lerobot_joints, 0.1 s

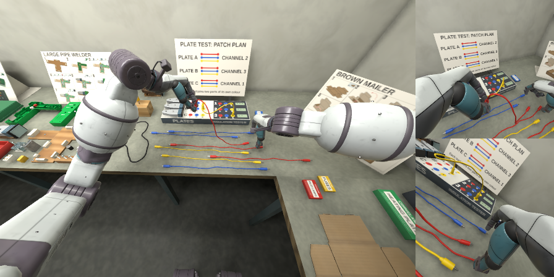R joints 110 60 -101 124 35 -65 76, 671 -216 830, 4 -4 -100, 100 4 4, 56, tips 22 6 153, 22 109 154, 9 55 92. L joints 65 31 -20 122 53 -90 49, 681 80 997, -10 -50 -86, -99 13 4, 0, tips 22 -46 153, 25 -71 155, 9 -56 78. Torso joints 407. Base. Camera 222 3 1352, 63 3 -78, 4 -100 0
{"right_j1.pos": 110.3, "right_j2.pos": 60.4, "right_j3.pos": -101.2, "right_j4.pos": 124.2, "right_j5.pos": 35.0, "right_j6.pos": -65.0, "right_j7.pos": 76.5, "right_grip.pos": 47, "right_thumb_x.pos": 21.8, "right_thumb_y.pos": 5.8, "right_thumb_z.pos": 153.1, "right_index_x.pos": 21.6, "right_index_y.pos": 109.4, "right_index_z.pos": 154.3, "right_middle_x.pos": 8.8, "right_middle_y.pos": 54.6, "right_middle_z.pos": 92.5, "left_j1.pos": 64.5, "left_j2.pos": 30.6, "left_j3.pos": -20.2, "left_j4.pos": 121.6, "left_j5.pos": 53.2, "left_j6.pos": -89.9, "left_j7.pos": 49.5, "left_grip.pos": 0, "left_thumb_x.pos": 22.0, "left_thumb_y.pos": -45.5, "left_thumb_z.pos": 152.9, "left_index_x.pos": 25.0, "left_index_y.pos": -71.5, "left_index_z.pos": 154.5, "left_middle_x.pos": 8.7, "left_middle_y.pos": -56.0, "left_middle_z.pos": 78.4, "t1.pos": 406.7, "forward.pos": 0.0, "left.pos": 0.0, "turn_left.pos": 0.0}

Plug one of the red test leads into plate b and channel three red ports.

{"right_j1.pos": 110.7, "right_j2.pos": 61.0, "right_j3.pos": -101.2, "right_j4.pos": 123.6, "right_j5.pos": 36.5, "right_j6.pos": -63.0, "right_j7.pos": 74.1, "right_grip.pos": 34, "right_thumb_x.pos": 21.8, "right_thumb_y.pos": 16.8, "right_thumb_z.pos": 153.1, "right_index_x.pos": 21.6, "right_index_y.pos": 98.4, "right_index_z.pos": 154.3, "right_middle_x.pos": 8.8, "right_middle_y.pos": 54.6, "right_middle_z.pos": 92.6, "left_j1.pos": 66.9, "left_j2.pos": 29.2, "left_j3.pos": -21.4, "left_j4.pos": 121.5, "left_j5.pos": 52.7, "left_j6.pos": -91.5, "left_j7.pos": 51.1, "left_grip.pos": 0, "left_thumb_x.pos": 25.2, "left_thumb_y.pos": -61.5, "left_thumb_z.pos": 147.8, "left_index_x.pos": 27.1, "left_index_y.pos": -57.0, "left_index_z.pos": 149.2, "left_middle_x.pos": 8.7, "left_middle_y.pos": -56.0, "left_middle_z.pos": 78.2, "t1.pos": 406.7, "forward.pos": 0.0, "left.pos": 0.0, "turn_left.pos": 0.0}
